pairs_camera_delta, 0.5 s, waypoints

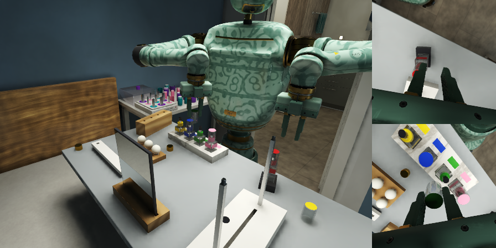R 33 -41 853, -3 91 42, 98 -6 20, 30. L 322 32 676, -3 92 40, 81 25 -53, 28. Base. Camera 1275, 2 -91 -41

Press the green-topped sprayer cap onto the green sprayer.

R: position x=+28 y=+14 z=+4 rotation rx=+0.0 ry=-6.8 rz=-3.3 grip=-10 | L: position x=+0 y=+0 z=+0 | base forward=+0 left=+0 turn_left=+0.0
